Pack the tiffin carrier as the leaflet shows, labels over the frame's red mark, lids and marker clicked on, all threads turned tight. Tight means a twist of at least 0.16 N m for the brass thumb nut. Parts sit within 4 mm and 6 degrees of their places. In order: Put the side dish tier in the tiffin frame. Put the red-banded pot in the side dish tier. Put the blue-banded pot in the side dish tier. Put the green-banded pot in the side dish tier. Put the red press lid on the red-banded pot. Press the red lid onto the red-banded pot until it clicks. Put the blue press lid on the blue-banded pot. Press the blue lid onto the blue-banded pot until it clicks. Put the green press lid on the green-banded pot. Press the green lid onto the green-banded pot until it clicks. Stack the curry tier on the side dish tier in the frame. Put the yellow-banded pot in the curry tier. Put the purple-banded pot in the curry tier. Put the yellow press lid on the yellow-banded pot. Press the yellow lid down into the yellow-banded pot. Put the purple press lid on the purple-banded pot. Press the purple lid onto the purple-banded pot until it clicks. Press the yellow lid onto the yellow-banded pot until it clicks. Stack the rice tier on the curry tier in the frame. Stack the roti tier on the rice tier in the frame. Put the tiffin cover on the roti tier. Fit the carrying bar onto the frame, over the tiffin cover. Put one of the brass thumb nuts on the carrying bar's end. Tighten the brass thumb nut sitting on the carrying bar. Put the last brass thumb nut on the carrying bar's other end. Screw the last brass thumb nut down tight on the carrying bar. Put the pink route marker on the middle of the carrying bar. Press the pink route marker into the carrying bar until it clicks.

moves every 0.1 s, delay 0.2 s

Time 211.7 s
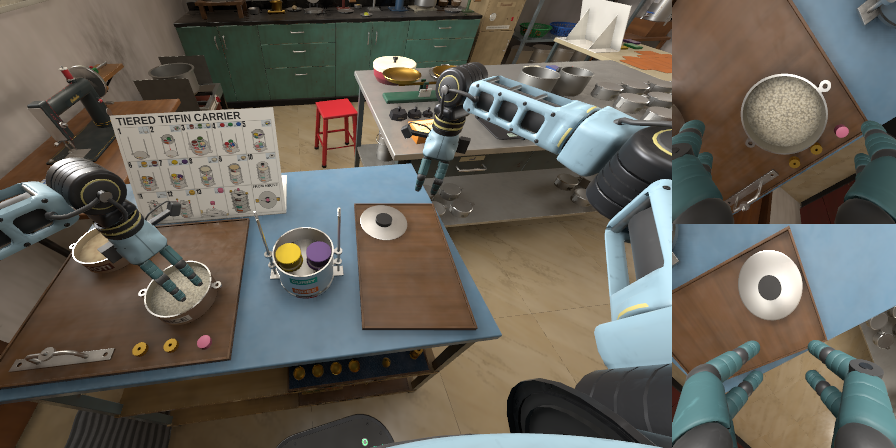C548 R557600378500600500540500592049t519468631i519533631m481532631r481468631e591544308 L413614322500600499583500445112t519582621i519416620m481416620r481584620e380550252 E485548

L500534498
L500528498
L500517498
L500508499
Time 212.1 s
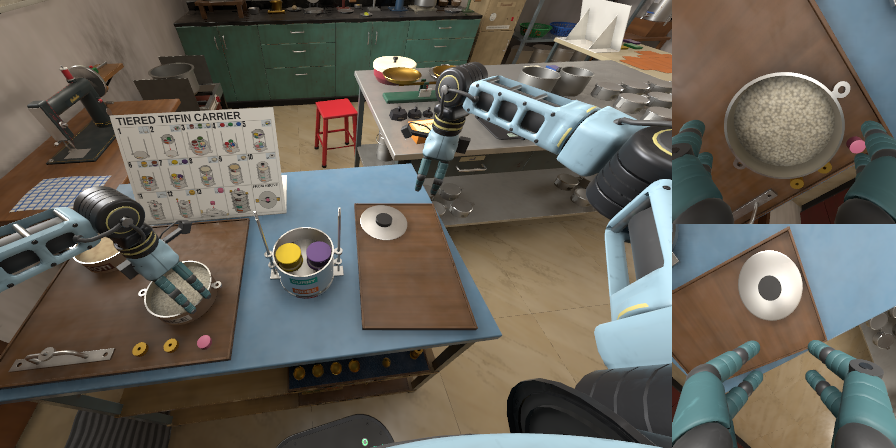C548 R557600378500600500540500592049t519468631i519533631m481532631r481468631e591544308 L412627321500600499583499445112t519582621i519416620m481416620r481584620e381555253 E485548

hold
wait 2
Lt500494504i500505503m500505503r500495503
hold
Li500505504m500505504r500495504
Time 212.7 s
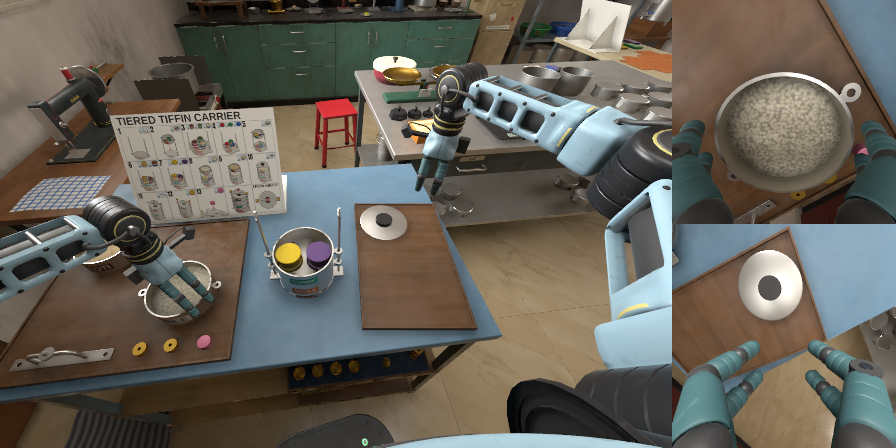C548 R557600378500600500540500592049t519468631i519533631m481532631r481468631e591544308 L412630321500600500583500445112t519582621i519416620m481416620r481584620e381556253 E485548

Lt500496503i500505504m500505504r500495504
Lt500496503i500505504m500505504r500495504
Lt500496503i500507504m500507504r500493504
Lt499500500i500507504m500507504r500493504
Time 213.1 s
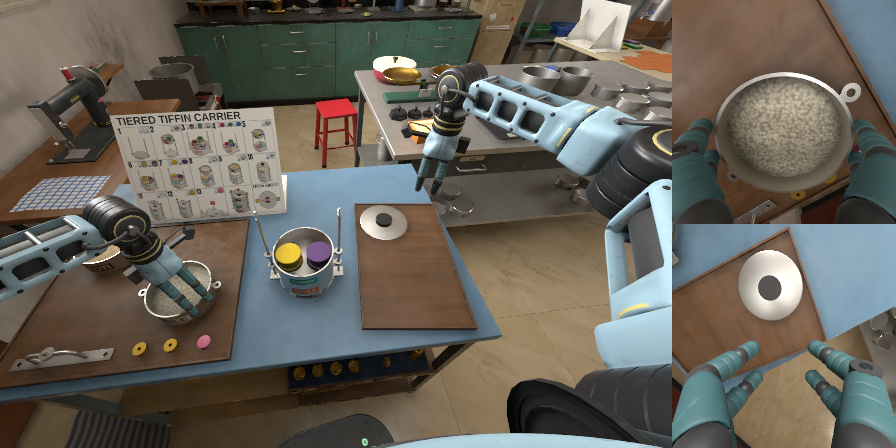C548 R557600378500600500540500592049t519468631i519533631m481532631r481468631e591544308 L412630321500600500583500445112t519576625i519422624m481422624r481577625e381556253 E485548

Lt500498501i500503502m500503502r500497502
Lt500488504i500517506m500517506r500483506
Lt500477508i500533509m500533509r500466509
Lt500469508i500546508m500546508r500453508
Li500546508
hold
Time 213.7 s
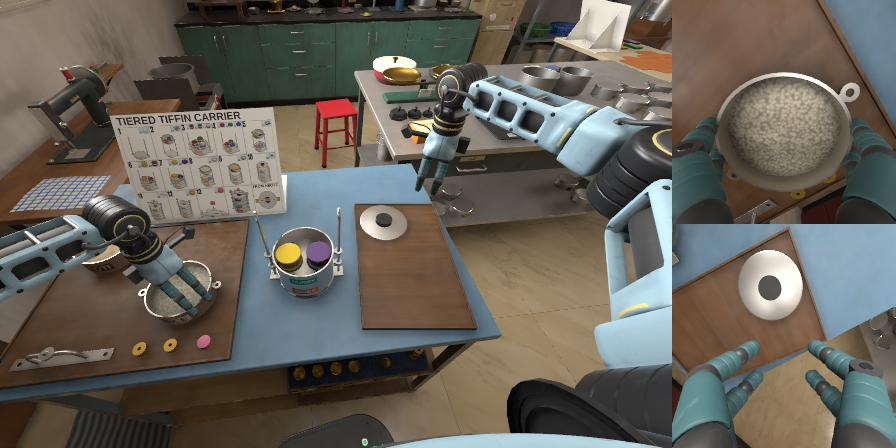C548 R557600378500600500540500592049t519468631i519533631m481532631r481468631e591544308 L412630321500600500583500444112t519572627i519427627m481427627r481573627e381556254 E485548

hold
L500497499
L500490499
L501476499
L504461500e499484500
L512449502e502481506
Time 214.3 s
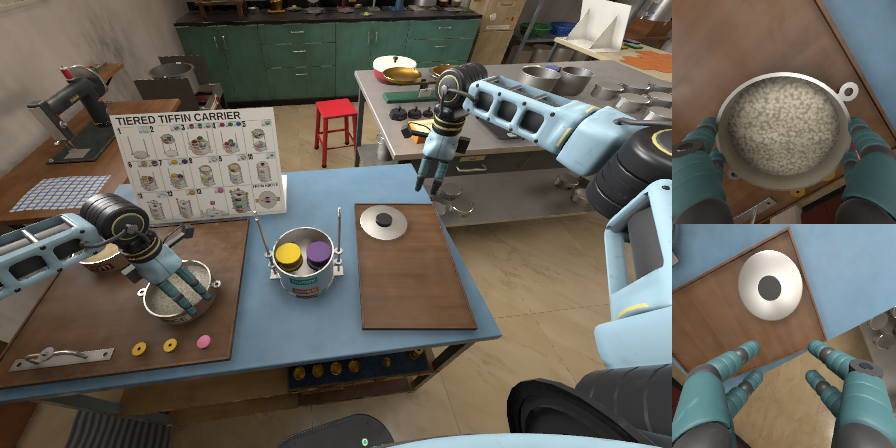C548 R557600378500600500540500592049t519468631i519533631m481532631r481468631e591544308 L413628321500600499583500444112t520571628i519427627m481428627r481572627e381556253 E485548

L521444504500501500500e505479509
L528443506e509481515
L531443507e512479518
L532443507500501500500
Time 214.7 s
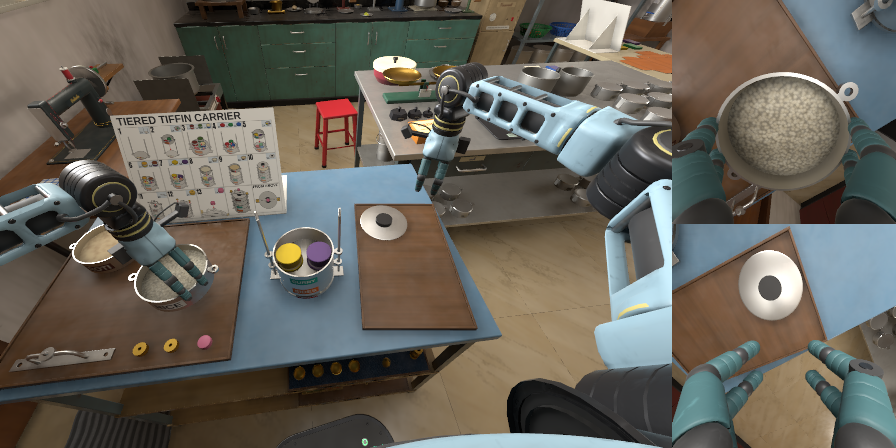C548 R557600378500600500540500592049t519468631i519533631m481532631r481468631e591544308 L417611322500600500583500444112t520571628i519427627m481428627r481572627e381550254 E485548

L533443507
L533443507500502500500
L533444507
L536447508
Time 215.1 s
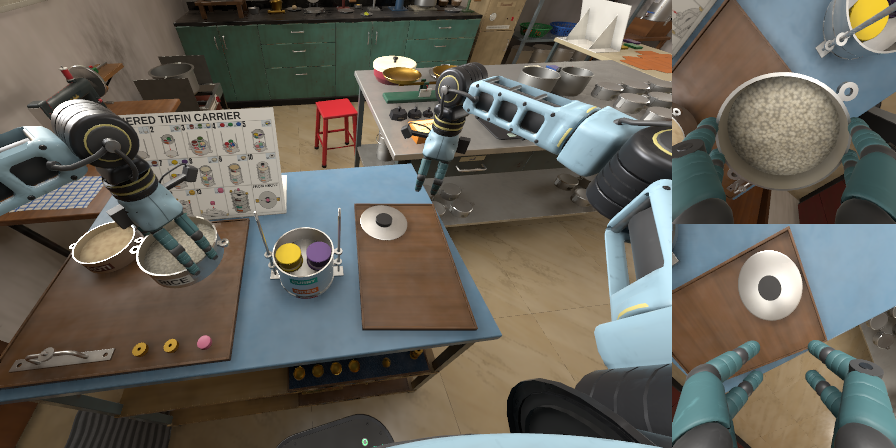C548 R557600378500600500540500592049t519468631i519533631m481532631r481468631e591544308 L428592325500600500582500443112t520571628i519427627m481428627r481572627e385543260 E485548

L540451508500501500500
L546457510
L551465511500501500500
L556476512500501500500
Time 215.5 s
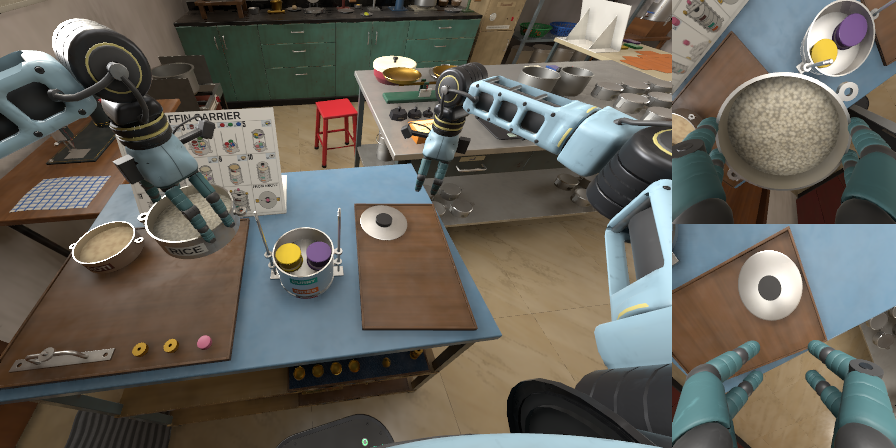C548 R557600378500600500540500592049t519468631i519533631m481532631r481468631e591544308 L441574328500600500582500442112t520571628i519427627m481428627r481572627e394535267 E485548

L559485513e548487525
L561491514501501500500e552489523
L560495514
L554502511501502499500
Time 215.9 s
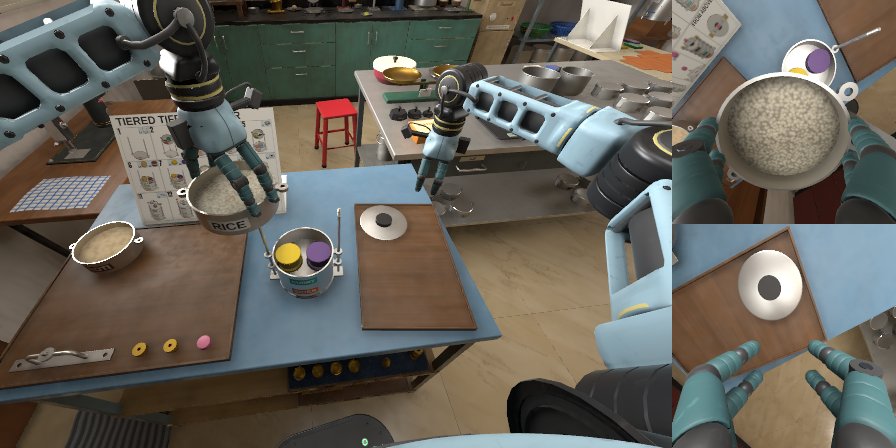C548 R557600378500600500540500592049t519468631i519533631m481532631r481468631e591544308 L461566333499600499581500441112t520571628i519427627m481428627r481572627e409529277 E485548

L544509509
L528518505
L514522502
L504518500
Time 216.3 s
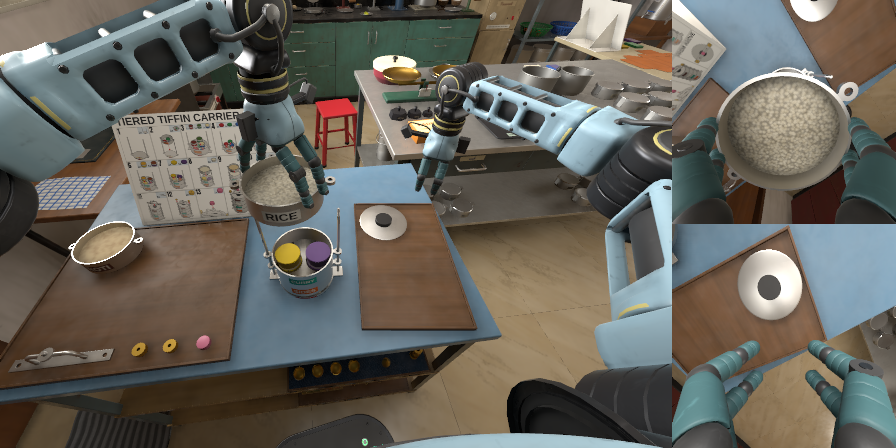C548 R557600377500600500540500592049t519468631i519533631m481532631r481468631e590544308 L479567337500600499580499440112t520571628i519427627m481428627r481572627e425528283 E485548

hold
L499502499501500500500
hold
hold
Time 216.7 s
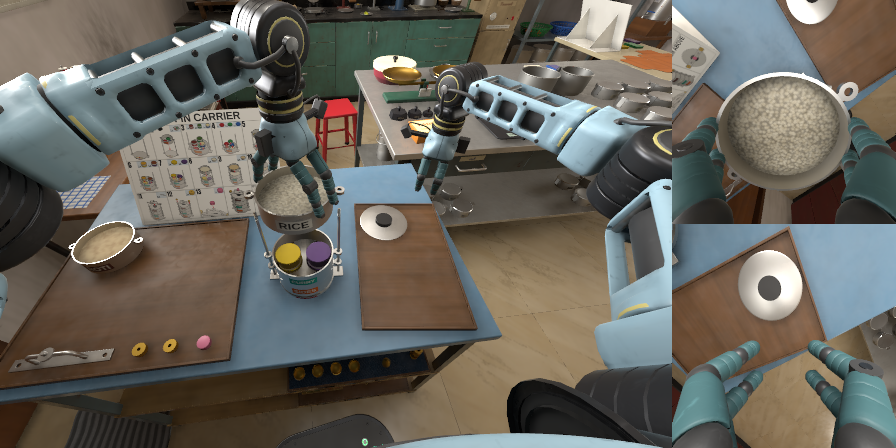C548 R557600377500600500540500592049t519468631i519533631m481532631r481468631e591544308 L481573338500600499580500440112t520571628i519427627m481428627r481572627e428531284 E485548

L499498498
L499498498
hold
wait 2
L498498497t498471507i501546507m501545507r501456507
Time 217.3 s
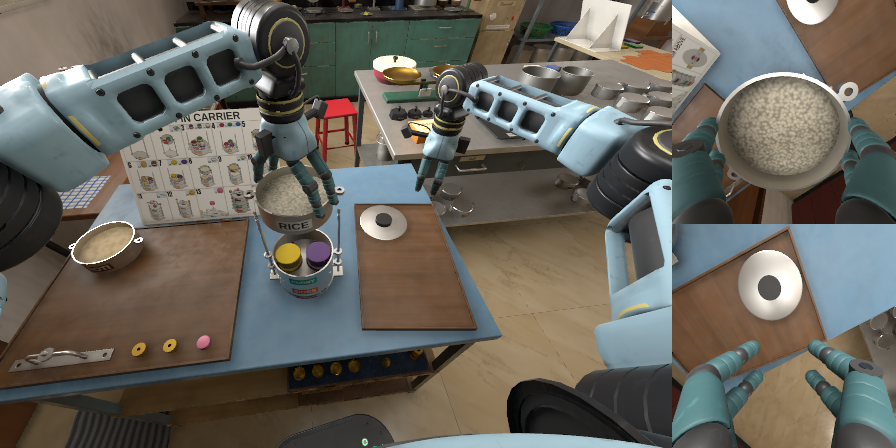C548 R557600377500600500540500592049t519468631i519533631m481532631r481468631e591544308 L481573338500600500580500440112t520571628i519427627m481428627r481572627e428531284 E485548

Li501546507m501545507r501456507
Li501546507m501545507r501456507
L499499498i501545507m501544507r501456507
Li501545507m501544507r501456507
Li501545507m501544507r501456507
L499504498i501545507m501544507r501456507
L499515498i501545507m501544507r501456507
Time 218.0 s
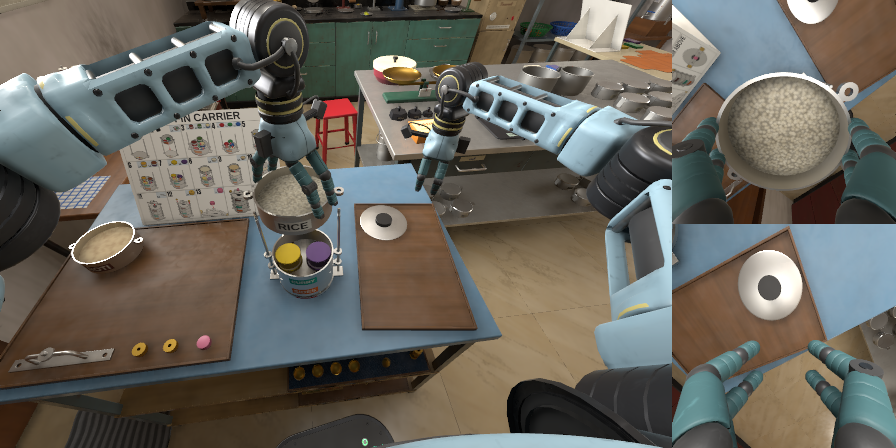C548 R557600377500600500540500592049t519468631i519533631m481532631r481468631e591544308 L481573338500600500580500440112t519571628i519427627m481428627r481572627e427531284 E485548

L499523498i501545507m501544507r501456507
L499524499i501545507m501544507r501456507
L499520498i501545507m501544507r501456507
L499514498i501545507m501544507r501456507
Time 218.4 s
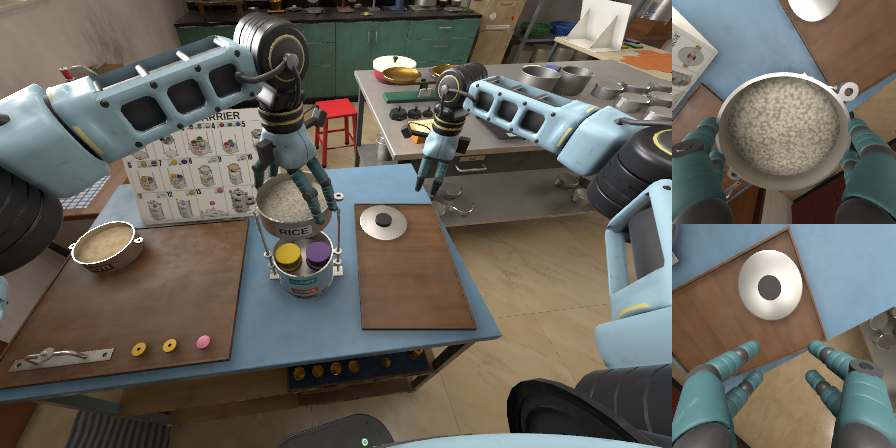C548 R557600378500600500540500592049t519468631i519533631m481532631r481468631e591544308 L481577338500600500580500440112t519571628i519427627m481428627r481572627e426533285 E485548

L499509498i501545507m501544507r501456507
Li501545507m501544507r501456507
Li501545507m501544507r501456507
Li501545507m501544507r501456507
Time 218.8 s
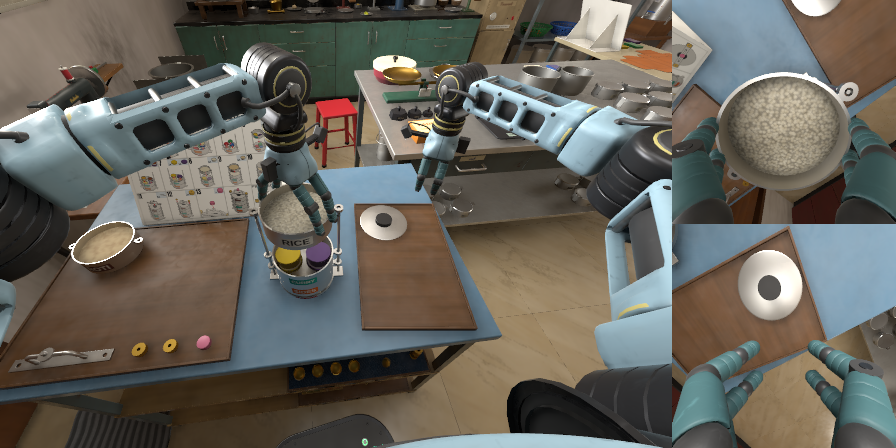C548 R557600377500600500540500592049t519468631i519533631m481532631r481468631e591544308 L481584338500600500580500440112t519571628i519427627m481428627r481572627e425535285 E485548

Li501545507m501544507r501456507
Li501545507m501544507r501456507
L499505498i501545507m501544507r501456507
L499518498i501545507m501544507r501456507
L499532498i501545507m501544507r501456507
L499542498i501545507m501544507r501456507
